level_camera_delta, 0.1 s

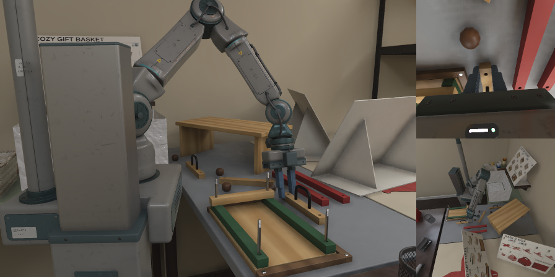R 212 331 849, 7 97 -23, 96 0 29, 21. Base. Camera 350, 0 20 98, 100 2 0

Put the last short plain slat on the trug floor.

R500500500500500500518 B500500500
